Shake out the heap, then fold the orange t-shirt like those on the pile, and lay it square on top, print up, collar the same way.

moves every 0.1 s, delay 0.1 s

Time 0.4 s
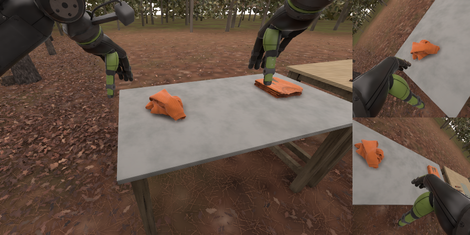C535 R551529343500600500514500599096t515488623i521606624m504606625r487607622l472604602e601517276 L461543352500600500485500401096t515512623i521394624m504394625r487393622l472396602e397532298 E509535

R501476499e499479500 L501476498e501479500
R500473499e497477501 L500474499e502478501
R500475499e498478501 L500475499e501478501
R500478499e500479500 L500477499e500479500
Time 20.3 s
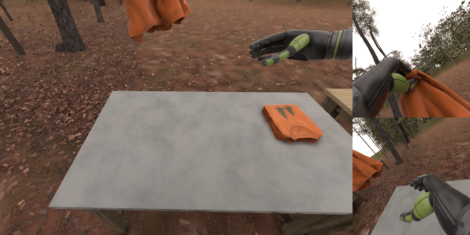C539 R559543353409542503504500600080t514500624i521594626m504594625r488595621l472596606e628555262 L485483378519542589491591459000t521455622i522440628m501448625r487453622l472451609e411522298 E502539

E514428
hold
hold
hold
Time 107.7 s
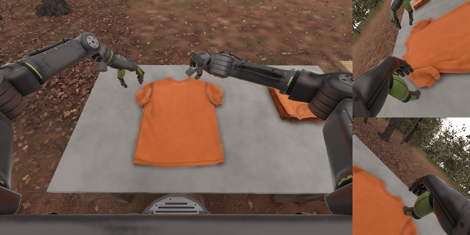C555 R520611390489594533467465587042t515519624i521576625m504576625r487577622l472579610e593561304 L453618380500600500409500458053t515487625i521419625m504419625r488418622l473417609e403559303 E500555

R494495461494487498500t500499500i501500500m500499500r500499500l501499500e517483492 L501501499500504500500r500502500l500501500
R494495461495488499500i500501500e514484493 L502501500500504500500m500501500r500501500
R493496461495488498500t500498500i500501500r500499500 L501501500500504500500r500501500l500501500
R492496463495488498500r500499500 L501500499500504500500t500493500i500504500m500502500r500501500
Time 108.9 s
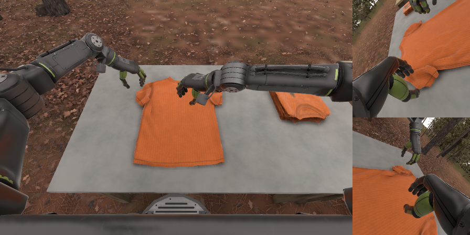C555 R508610347488599511426483565037t515521624i521574625m504573625r487574622l473576610e602548299 L454622381500600500404500472045t515483624i521423625m504423625r488422622l473420609e409562306 E500555

R479503471498489497500t500501500i500501500r500499500l500499500 L501501499
R478505470498489497500t500501500i500499500 L501504498
R477504470498489497500i500501500r500499500l500499500 L500503499
R476505471498489497500t500505499i500498500m500498500 L500503499
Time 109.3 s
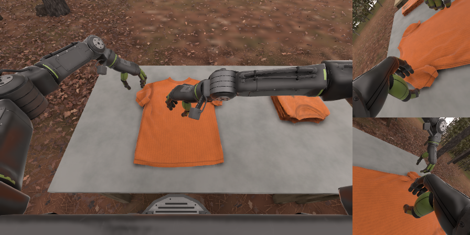C555 R498613334491599507415489552037t515522624i521573625m504573625r487573622l473575610e597548303 L454624381500600499404500473044t515482624i521424625m504423625r488423622l473421609e411563306 E500555

R475505471498490498500t500501500i500501500m501500500r500499500l500499500 L500504499501501500500
R475505472499490498500t500505499i500498500m500499500e476498512 L500506498
R475506473499490497500t500498500i500501500r500499500l500499500e475499512 L501506498
R475506474499490497500t500503500i500498500m500498500e473501511 L501506499e505504503
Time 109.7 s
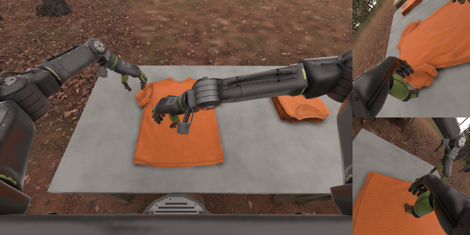C555 R488615322494600504408493539032t515525624i521573625m504572625r487572622l473574610e587548308 L454626381500600500403500474044t515482624i521424625m504423625r488423622l473421609e411564306 E500555

R475507474498490498500t500498501r500499500l500499500e473502510 L500506499e506502504
R476506477499491498500t500505500i500498500 L501505499
R478508479499492498500t500498500i500498500r500499500l500499500 L501508498500501500500
R480507481499492499500 L501506498
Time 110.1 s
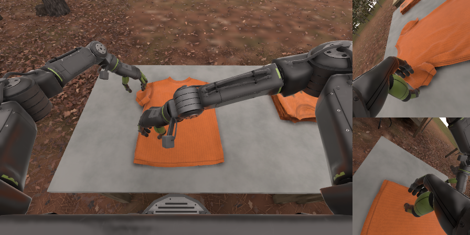C555 R477619312498600501403497526029t515527624i521571625m504571625r488571622l472573610e575549313 L454629381500600500403500475044t515482624i521424625m504423625r488423622l473421609e412566307 E500555

R481508482499493499500t500497500m500499500r500499500l500499500 L501504499
R483508484500494499500 L501504499
R486507487500495499500i500501500r500499500l500499500 L501503499
R489507490500496499500t500506499i500498500m500499500 L501502499
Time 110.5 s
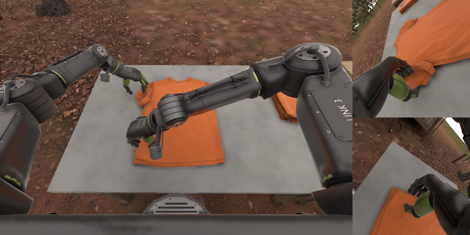C555 R469622306500600500401500516031t515524624i521570625m504570625r488570622l472573610e566551314 L454632381500600500403500475044t515482624i521424625m504423625r488423622l473421609e414567307 E500555

R491507493500496500500t500500501i500501500
R493508495t500507499i500497500m500498500
R495509497500498500500t500498500i500500501m500501500
R496511497t500498500m500501500
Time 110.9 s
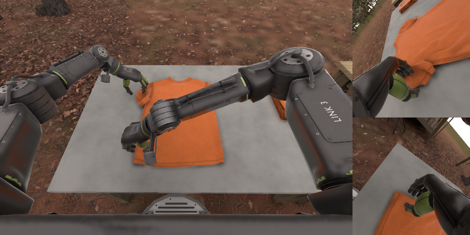C555 R466626304500600500401500512025t515528624i521569625m504568625r488570622l472572610e562554315 L454632381500600500403500475044t515482624i521424625m504423625r488423622l473421609e414567307 E500555

R497512497500499500500i500501500 L501499498
R497512497500499501500
R497510497500499501500e495504500
R499507498500499500500e495502500
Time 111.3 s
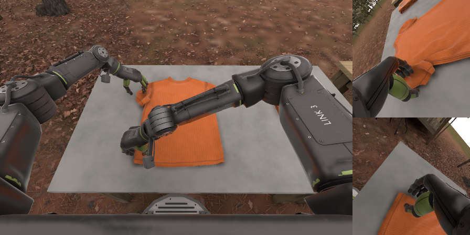C555 R464632303500600500401500510030t515525624i521569625m504570625r488570622l472572610e559558315 L454632381500600500403500475044t515482624i521424625m504423625r488423622l473421609e414567307 E500555

R500504499
R500502499
hold
hold
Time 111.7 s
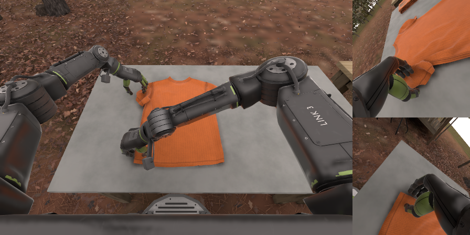C555 R464633303500600500400500510030t515525624i521569625m504570625r488570622l472572610e559558315 L454632381500600500403500475044t515482624i521424625m504423625r488423622l473421609e414567307 E500555

R499500499 L501499499
R498502499 L501501499
R497503499 L501504498
R497504499 L500505498
R498504499 L500506498
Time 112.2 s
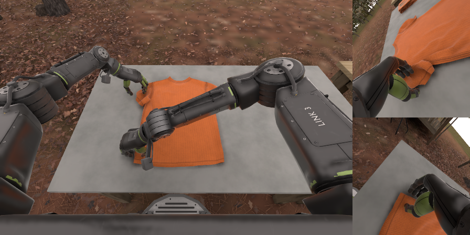C555 R462635303500600500400500510030t515525624i521569625m504570625r488570622l472572610e557560315 L454634381500600500403500475044t515482624i521424625m504423625r488423622l473421609e414568307 E500555

R500505499 L500507498
R501505499 L501507498
R501505499 L501505499
R500504499 L500504499
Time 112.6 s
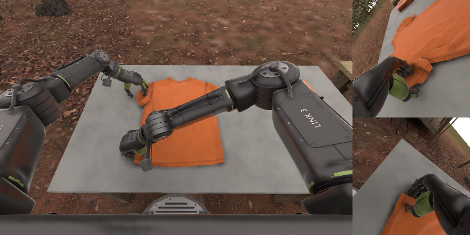C555 R462637303500600500400500510030t515525624i521569625m504570625r488570622l472572610e557562314 L454637380500600500403500475044t515482624i521424625m504423625r488423622l473421609e416570307 E500555

R500502499 L500502498
R501500499
hold
hold
